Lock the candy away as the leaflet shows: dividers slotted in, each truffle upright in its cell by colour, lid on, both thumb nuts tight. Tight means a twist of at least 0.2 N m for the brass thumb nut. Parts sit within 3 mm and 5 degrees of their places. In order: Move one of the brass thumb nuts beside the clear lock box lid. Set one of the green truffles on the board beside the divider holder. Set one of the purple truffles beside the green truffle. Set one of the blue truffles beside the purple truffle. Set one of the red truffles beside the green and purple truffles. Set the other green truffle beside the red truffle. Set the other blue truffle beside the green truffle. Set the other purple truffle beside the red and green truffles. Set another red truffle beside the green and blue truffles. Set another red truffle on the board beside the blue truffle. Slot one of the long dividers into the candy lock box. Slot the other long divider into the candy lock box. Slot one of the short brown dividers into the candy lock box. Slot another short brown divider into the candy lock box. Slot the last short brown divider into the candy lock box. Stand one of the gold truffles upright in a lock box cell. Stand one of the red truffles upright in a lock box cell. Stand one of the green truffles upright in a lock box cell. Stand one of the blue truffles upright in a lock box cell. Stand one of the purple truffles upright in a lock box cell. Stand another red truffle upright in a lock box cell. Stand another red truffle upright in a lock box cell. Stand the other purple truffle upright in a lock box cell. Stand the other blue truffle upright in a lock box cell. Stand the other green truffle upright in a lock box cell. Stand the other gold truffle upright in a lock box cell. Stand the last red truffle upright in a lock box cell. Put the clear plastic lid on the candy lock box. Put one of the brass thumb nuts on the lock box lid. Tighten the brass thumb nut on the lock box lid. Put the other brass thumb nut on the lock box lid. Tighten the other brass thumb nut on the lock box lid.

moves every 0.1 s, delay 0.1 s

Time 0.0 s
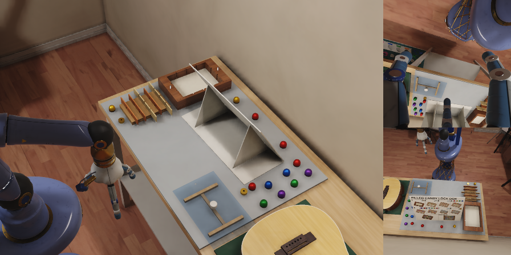C547 R442789456500600500469500595142t500418647i571541647m429541647e363711442

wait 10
R500497500
R500490500e500491500
R500483500e500482500
R500482500e501479501
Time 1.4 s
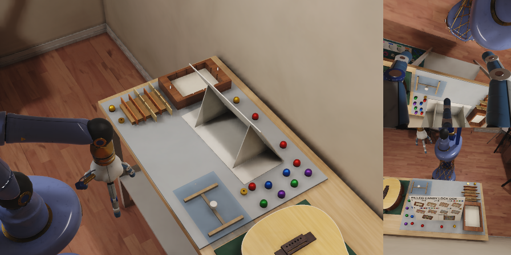C547 R442785456500600500469500595142t500418647i571541647m429541647e363707442

R500486500e500484501
R500493500e500492500
hold
hold
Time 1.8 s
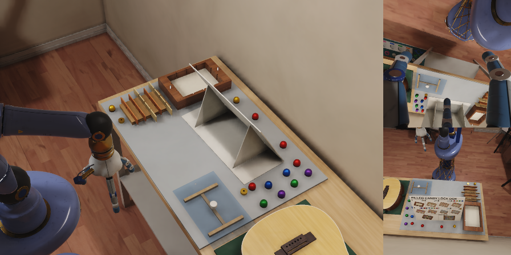C547 R442781456500600500469500595142t500418647i571541647m429541647e363703442

R502498504500504500500t500502500i498499500m502499500
R504498509500509500500t500508500i493496500m507496500
R507507517500513500500t500512500i490494500m510494500
R511517526500516500500t500511500i491495500m509495500
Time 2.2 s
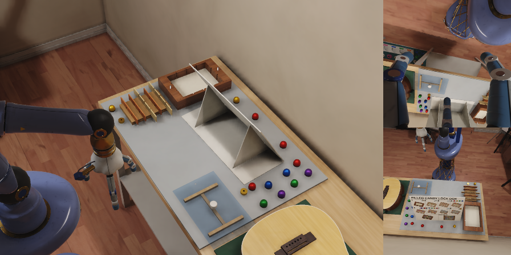C547 R444782460500600500481500598133t500425647i564537647m436537647e365702445

R513524531500517500500t500509500i491495500m509495500
R514527533500518500500t500506500i491495500m509495500
R513527531501518499500t500505500i491495500m509495500
R513526530501518499500t500505500i491495500m509495500
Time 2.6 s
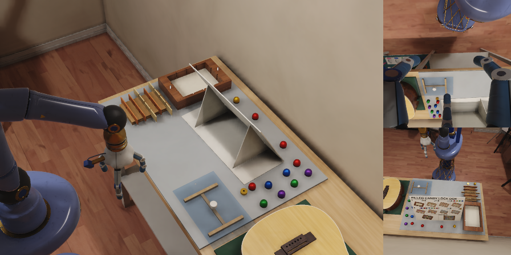C547 R450794474500600499508501600110t500435647i554531647m446531647e375701459

R512525529501518499500t500506500i491495500m509495500
R513525529501518499500t500507500i491494500m509494500
R513525529501518500500t500508500i490494500m510494500
R512525529500518500500t500508500i490494500m510494500
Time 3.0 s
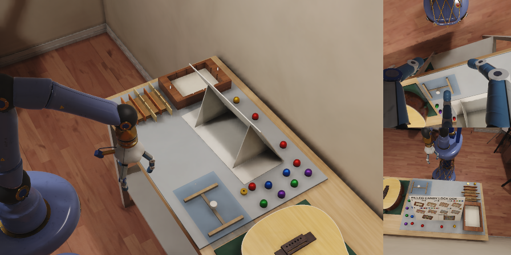C547 R455805487499600500535501594089t500443647i543525647m457525647e385704473

R512525530500518499500t500508500i490494500m510494500
R512525530501518499500t500508500i489494500m511494500
R512525529501518499500t500508500i489494500m511494500
R513525529501518499500t500511500i495497500m505497500e515517532
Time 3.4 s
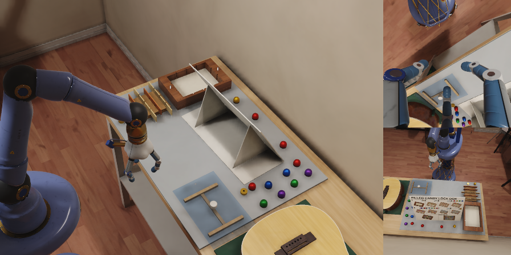C547 R460815498499600499557501582067t500452647i533519647m467519647e391708484

R512524527501517499500t500512500i495497500m505497500
R511521525501516499500t500513500
R508516518501512499500t500503499i494497498m506497498
R505510512501507499500t500512496i483490493m517490493
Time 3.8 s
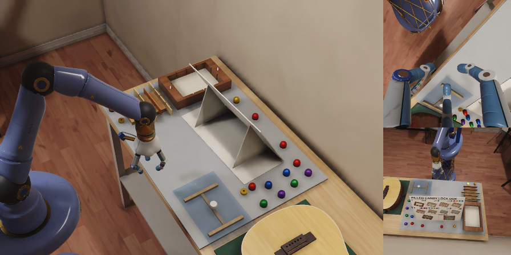C547 R465826509500600499576501565049t500466647i527516647m473516647e398716497

R502504506501503500500t500504500i499500500m501500500
Rt500510498i492495497m508495497
Rt500499502i508505503m492505503
Rt500498501
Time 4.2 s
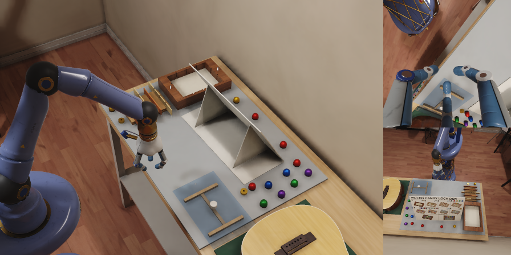C547 R465828512500600500578500562031t500473645i519511644m481511644e399718500

R500500500
Ri504502501m496502501
B501499501
B505494503
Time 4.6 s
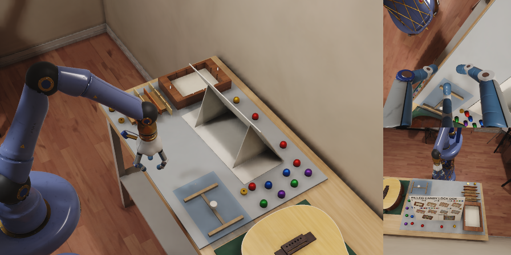C547 R465828512500600500578500562043t500470647i526515646m474515646e400718499

B512488505
B518482508
B522477511
B527472514
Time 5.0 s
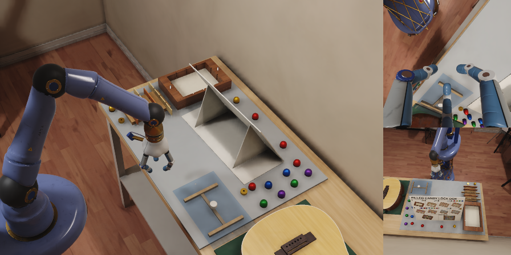C547 R473828509500600500577500564044t500470647i526515646m474515646e408718496

B533467517
B537463518
B540460519
B542457521
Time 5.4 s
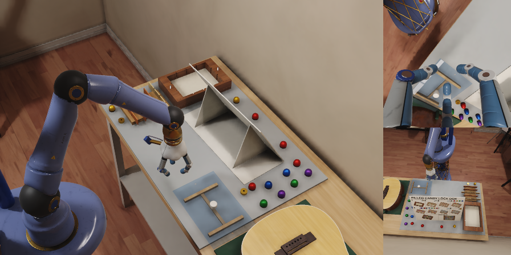C547 R490828506500600500573500568044t500470647i526515646m474515646e426718488

B544455522
B544455522
B545455522
B544456522
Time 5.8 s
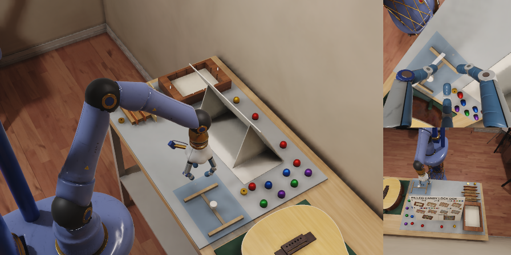C547 R511828502500600500568500573044t500470647i526515646m474515646e448718481

B542458521
B539460519
B536464517
B531468515
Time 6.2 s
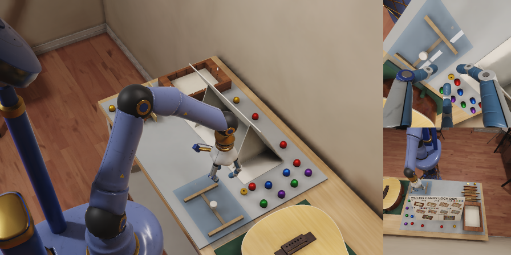C547 R531828500500600500564500577044t500470647i526515646m474515646e469718475

B526473513
B522478511
B516484508
B510490505
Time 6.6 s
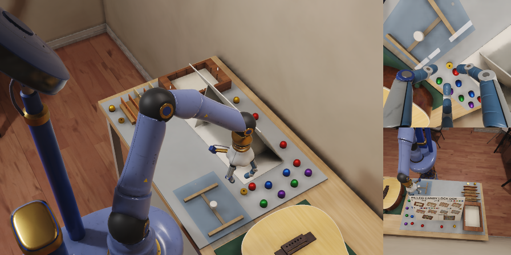C547 R542828500500600500561500579044t500470647i526515646m474515646e480718473

hold
hold
hold
hold
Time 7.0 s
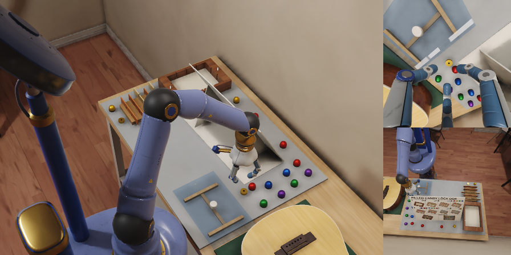C547 R542828500500600500561500579044t500470647i526515646m474515646e481718472

hold
R503510500
R506522501
R509531502500501500500
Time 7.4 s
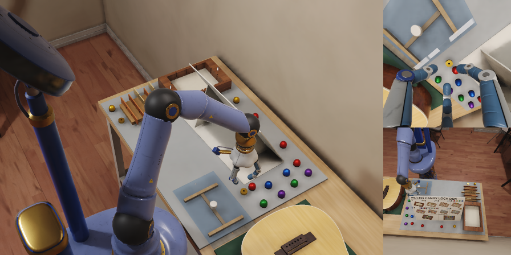C547 R544832500500600500561500579044t500470647i526515646m474515646e484721475

R509535502
R506529501
R504518500
R502508500
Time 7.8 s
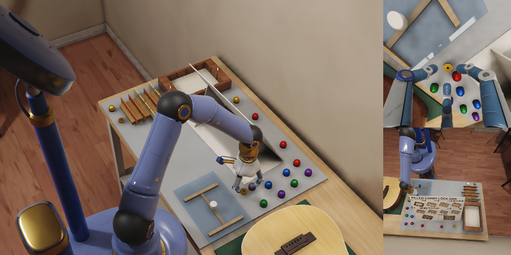C547 R546844501499600500562501579044t500470647i526515646m474515646e489726479

hold
R500500500
hold
hold
R500509500t500505500i496498500m504498500
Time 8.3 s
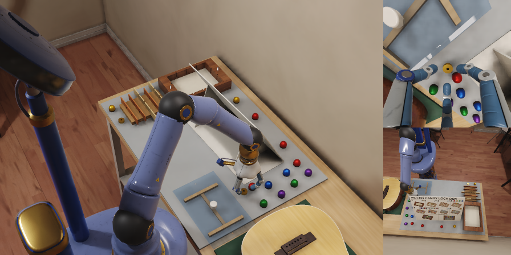C547 R547846501500600500561500579044t500470647i526515646m474515646e490728480

R501519501
R501520501t500505500i496498500m504498500
R500514500t500505500i496498500m504498500
R500507500t500505500i496498500m504498500
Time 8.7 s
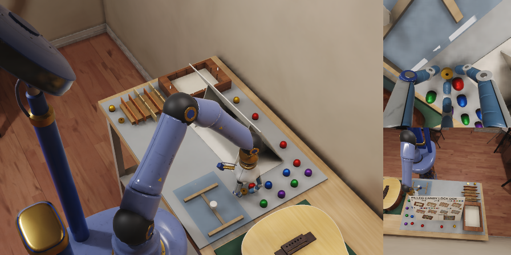C547 R547853501500600500561500579034t500476647i522513646m478513646e493732482

Rt500505500i496498500m504498500
R500500500t500505500i496497500m504497500
Rt500505500i496497500m504497500
Rt500505500i496497500m504497500
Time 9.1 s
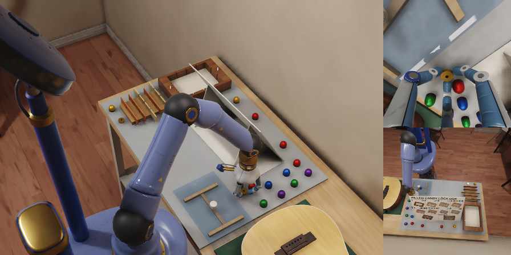C547 R547854501500600500561500579024t500482647i517510647m482510647e494732482

Rt500500499i496498500m500500499
Rt500504498i496498498m505497498
Rt500509495i490494494m511494494
Rt500513494i486492492m515491492
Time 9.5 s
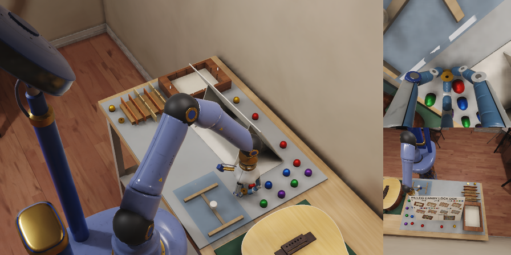C547 R547854501500600500561500579021t500482646i516509646m483510646e494732482

Rt500510496i490494494m512493494
R500498500m511493495
R498487501
R493476503e484487496
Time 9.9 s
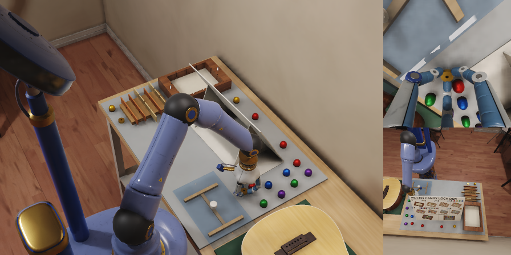C547 R547853501500600500562500579020t500483646i515509646m484510646e494732482

R478478512
R463488521i490493495m511492494
R456495525t500511495i489492494m512492493
R454498526
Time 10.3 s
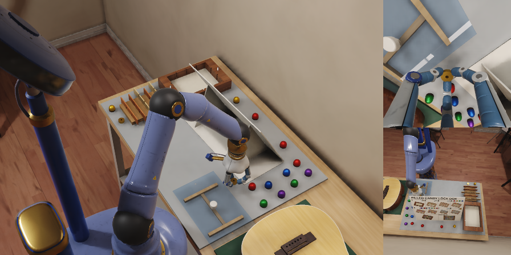C547 R533845509500600500561500579020t500483646i515509646m484510646e481725482

R455499526
R454500526e469499506
R455501526
R455503525m512491494
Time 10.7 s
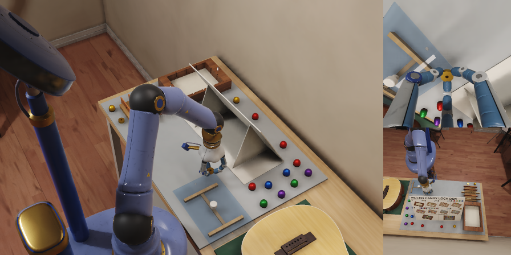C547 R515845519500600500562500579020t500483646i515509646m484510646e471724483

R460510523t500512495i488492494
R466516519m512491493
R480518512t500513494i487491493m513490492
R492516505i486491492m514489491
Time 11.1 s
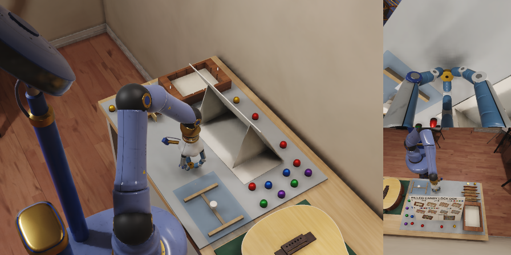C547 R498850528500600500562500579020t500483647i515509646m484509646e461727487

R498509501t500514493m514490492
hold
hold
hold
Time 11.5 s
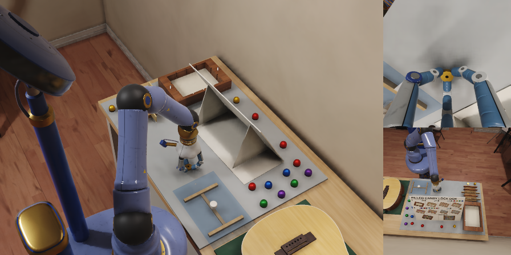C547 R497854529500600500562500579019t500483646i515509646m484509646e461729489

hold
Rt500507497i493495497m507494497
Rt500499500i499500500m501500500
Ri501500500m499500500
Rt500499500i501501500m499501500
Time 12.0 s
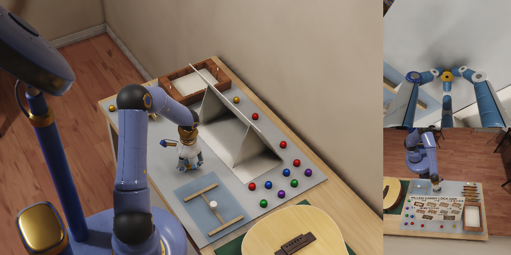C547 R497854529500600500562500579022t500482647i516509646m483510647e461729489

Rt500498499i502501499m499501499
Ri502501499m498501499
Rt500493500i505503500m495503500
hold
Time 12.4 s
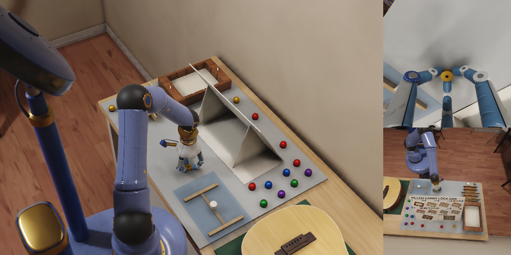C547 R498854529500600500562500579025t500480646i518510646m482511646e461729489

Rm497502501
Rt500499500
hold
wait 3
R502488498t500496500i504502501m496502500
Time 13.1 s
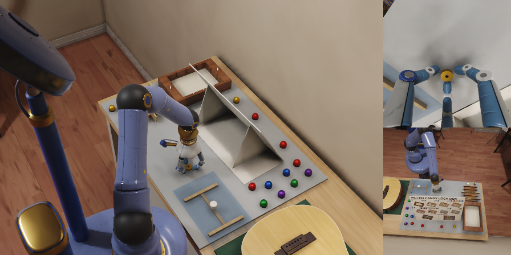C547 R498854529500600500562500579036t500474647i522513646m478513647e461729489

R506476496
R517473488i504502500
R530477481i502501500e509488487
R538486477e515493492
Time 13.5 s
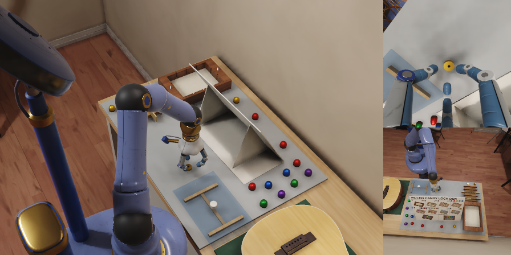C547 R501845526500600501561500579043t500471647i525515647m475515647e462724484

R540494475
R541499474
R542501474
R542501474
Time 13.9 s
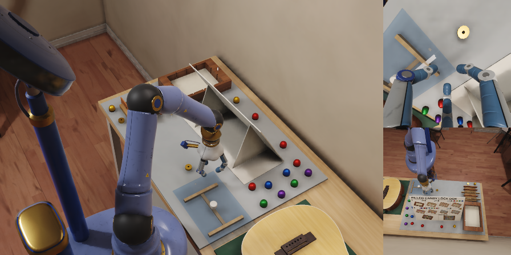C547 R519842516500600500561500579044t500470647i526515647m474515647e471722481

R541501474
R541501474500500499500
R542501474
R542500474
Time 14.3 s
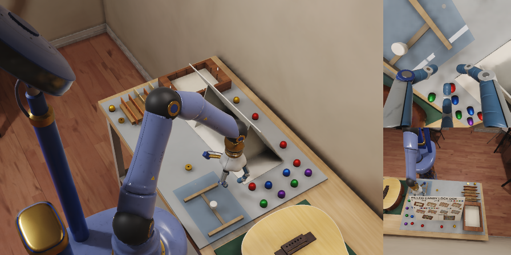C547 R537842504500600500561500579044t500470647i526515647m474515647e483724479

R541500474e524509497
R538501476
R533501479
R525500484
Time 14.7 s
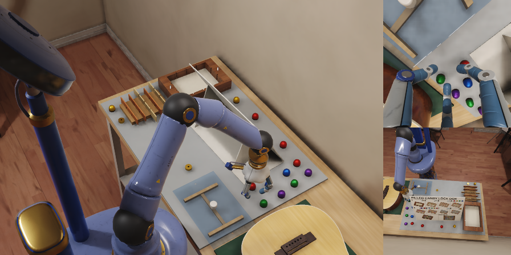C547 R557843492499600500561500579044t500470647i526515647m474515647e497729476

R516500490
R507500496
hold
hold
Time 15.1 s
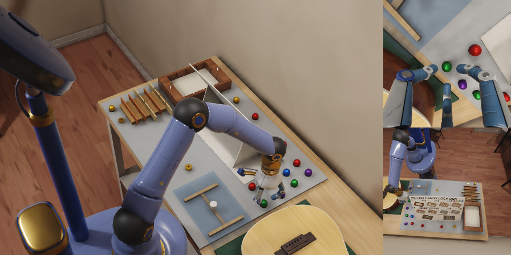C547 R563843488500600500561500579044t500470647i526515647m474515647e500730475

hold
hold
R501511499t500505500i495497500m505497500
R501521499
R501522500t500505500
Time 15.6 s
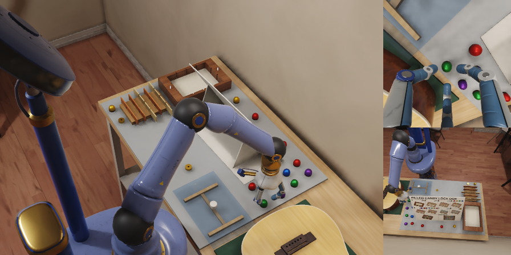C547 R563845488500600500561500579043t500471647i525515647m474515647e501731476

R501516499t500505500i495497500m505497500
R500509499t500505500i495497500m505497500
R500503500t500505500m505497500
Rt500505500i495497500m505497500
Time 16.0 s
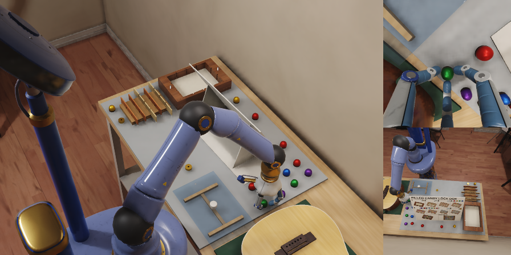C547 R564852488500600500561500579029t500478647i519511647m481512647e504734477

Rt500503500i495497500m505497500
Rt500503499i496498498m504498498
Rt500506497i492495495m508495495
Rt500510495i488493492m513493492
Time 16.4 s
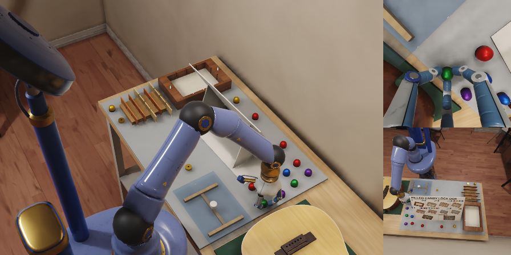C547 R564852488500600500561500579023t500480647i517510647m483510648e504734477

Ri487493493
Ri488493494
Rm511493494
R500497500
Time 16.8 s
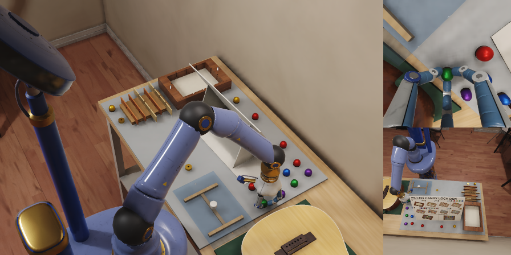C547 R564852488500600500561500579021t500481646i516509646m484509646e504734477

R498486501
R494476504
R480479514
R465488525e470488508
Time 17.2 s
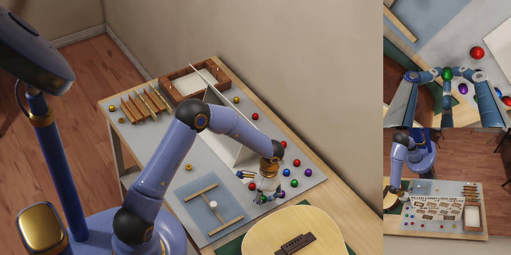C547 R562846490500600501562499579021t500481646i516509646m484509646e501731476

R458495529
R457499530
R458500530
R457500530
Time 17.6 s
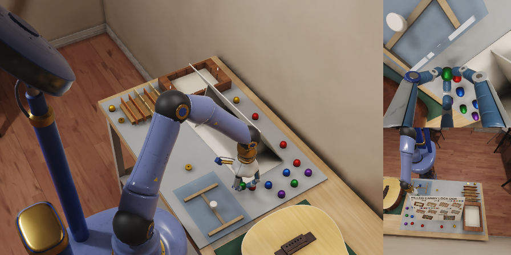C547 R541844504501600500562499579021t500481646i516509646m484509646e485726480

R457500530
R457500530e471499509
R457500530
R457500529
